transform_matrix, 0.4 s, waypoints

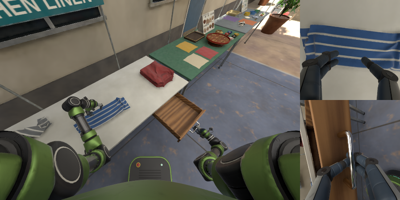R 432 -424 692, 67 35 -65, -49 -45 -75, 0, tips 0 0 139, 12 0 145, -12 -3 143. L 501 438 900, 15 14 -98, 62 -78 -2, 55, tips 0 37 146, 12 -35 147, -12 -35 146. Base. Head 0 55. Camera 106 0 1620, 57 0 -82, 0 -100 0
right matrix: 0.556 -0.488 0.673 0.432 -0.820 -0.454 0.348 -0.424 0.135 -0.745 -0.653 0.692; gripper: 0.000; thumb: 0.000 0.000 0.139; index: 0.012 0.000 0.145; middle: -0.012 -0.003 0.143
left matrix: 0.770 0.621 0.148 0.501 0.606 -0.784 0.137 0.438 0.201 -0.016 -0.979 0.900; gripper: 0.055; thumb: 0.000 0.037 0.146; index: 0.012 -0.035 0.147; middle: -0.012 -0.035 0.146
base: 0.000 0.000 0.000
head: 0.000 0.960

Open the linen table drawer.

right matrix: 0.556 -0.489 0.672 0.421 -0.820 -0.456 0.347 -0.434 0.137 -0.744 -0.654 0.694; thumb: 0.000 0.017 0.128; index: 0.012 -0.021 0.132; middle: -0.012 -0.021 0.133
left matrix: 0.769 0.621 0.149 0.501 0.606 -0.784 0.136 0.438 0.201 -0.015 -0.979 0.899; thumb: 0.000 0.036 0.146; middle: -0.012 -0.036 0.146
base: 0.000 0.000 0.001
head: -0.001 0.957
